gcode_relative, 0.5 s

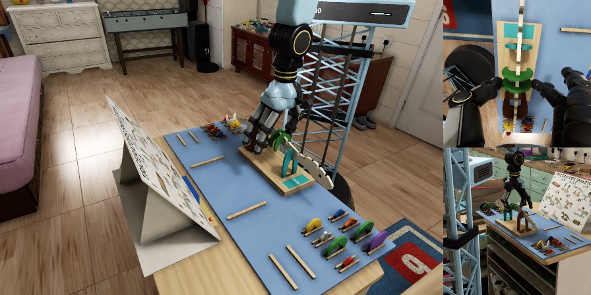R 563 -40 923, 1 1 -100, 83 -56 0, 55, tips 0 -40 176, 30 94 177, 0 38 178, -30 95 177. Base. Camera 1263 129 1348, -74 -38 -56, -46 89 -1

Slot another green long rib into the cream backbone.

G91 G1 X0.0 Y0.0 Z0.0 A0.0 B0.0 C0.0 S70.0
M100 (thumb) 0.0 -16.8 1.9
M100 (index) 0.0 15.0 -8.8
M100 (middle) 0.0 19.0 2.9
M100 (ring) 0.0 16.1 -9.1
